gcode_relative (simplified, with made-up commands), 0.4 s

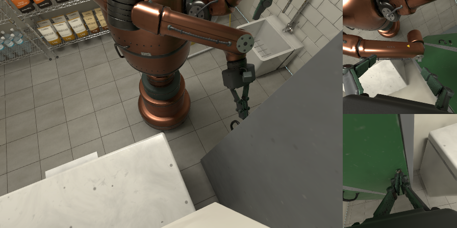R 312 528 173, 49 50 -71, 71 -71 -1, 3. L 268 338 519, 0 0 -100, 0 100 0, 138. Camera 645 378 777, -34 -16 -92, -39 92 -2

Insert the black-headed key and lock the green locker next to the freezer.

T1 G91 G1 X1.9 Y-2.3 Z-0.1 A9.5 B9.7 C1.0 S0.3
T2 G91 G1 X-0.1 Y0.0 Z0.0
